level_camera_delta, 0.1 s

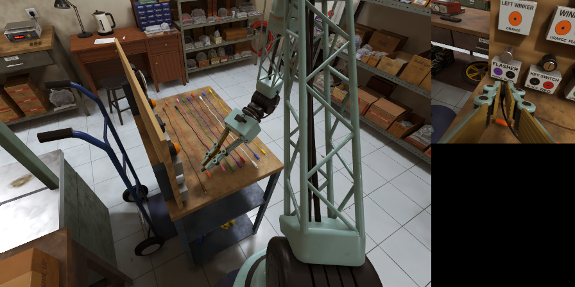R -28 633 494, -67 49 -56, -64 0 77, 10. Camera 1585, 0 73 69, 100 0 0

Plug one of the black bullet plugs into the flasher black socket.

R480514486501517499490
